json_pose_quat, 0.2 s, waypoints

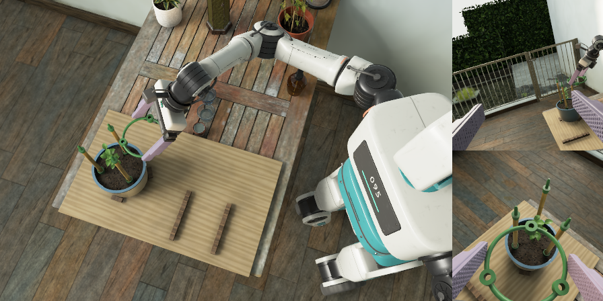R 639 -304 334, 61 3 -79, 5 -100 0, 117. L 303 315 567, 77 -63 -10, -63 -76 -11, 128. Base. Camera 519 158 1285, -8 -36 -93, -97 24 0
{"right": {"position": [0.639, -0.304, 0.334], "rotation": [0.010, -0.945, -0.024, -0.326], "gripper": 0.117}, "left": {"position": [0.303, 0.315, 0.567], "rotation": [0.188, 0.686, -0.287, 0.642], "gripper": 0.128}, "base": [0.000, 0.000, 0.000]}

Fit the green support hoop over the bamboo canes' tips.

{"right": {"position": [0.687, -0.311, 0.358], "rotation": [-0.003, -0.943, 0.004, -0.334], "gripper": 0.107}, "left": {"position": [0.304, 0.315, 0.568], "rotation": [0.189, 0.686, -0.287, 0.642]}}
